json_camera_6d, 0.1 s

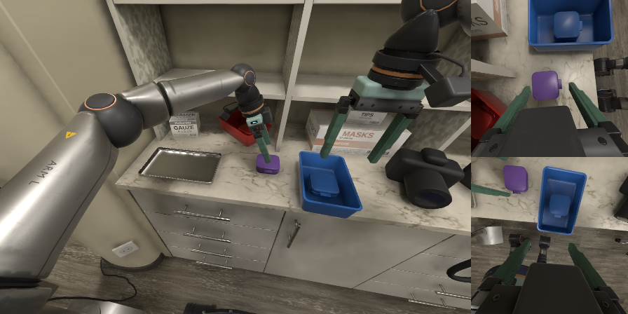R 224 -6 335, 0 75 66, 99 10 -12, 80. L 102 -24 544, 38 72 57, -14 66 -74, 80. Camera 433, 0 -75 -66
{"right": {"position": [0.224, -0.006, 0.335], "rotation": [0.155, -0.655, 0.739, 0.988, 0.103, -0.115], "gripper": 0.080}, "left": {"position": [0.102, -0.024, 0.544], "rotation": [0.913, -0.201, -0.354, -0.142, 0.659, -0.738], "gripper": 0.080}}

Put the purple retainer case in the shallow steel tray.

{"right": {"position": [0.224, -0.006, 0.335], "rotation": [0.155, -0.655, 0.740, 0.988, 0.103, -0.115], "gripper": 0.080}, "left": {"position": [0.078, -0.020, 0.570], "rotation": [0.932, -0.168, -0.320, -0.135, 0.660, -0.739], "gripper": 0.080}}
